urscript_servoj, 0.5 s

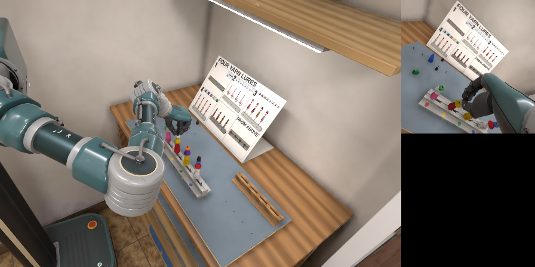R joints 76 50 -90 123 38 -72 73, 511 -90 164, 6 -1 -100, 99 14 5, 4, tips 15 37 124, 23 55 125, 6 56 125, -10 43 56, -22 42 51. Torso joints 737. Camera 239 -706 750, 39 65 -66, 89 -44 10
servoj([1.3333, 0.8813, -1.5747, 2.1465, 0.6697, -1.2498, 1.2706])
rq_move(245)
set_thumb([0.015, 0.037, 0.124])
set_index([0.023, 0.055, 0.125])
set_middle([0.006, 0.056, 0.125])
set_ring([-0.010, 0.043, 0.056])
set_little([-0.022, 0.042, 0.051])
set_torso([0.737])

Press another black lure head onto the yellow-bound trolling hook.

servoj([1.3091, 0.8773, -1.5847, 2.1322, 0.6432, -1.2339, 1.2758])
rq_move(255)
set_thumb([0.017, 0.052, 0.119])
set_index([0.022, 0.048, 0.122])
set_middle([0.006, 0.049, 0.121])
set_ring([-0.010, 0.043, 0.055])
set_little([-0.021, 0.041, 0.051])
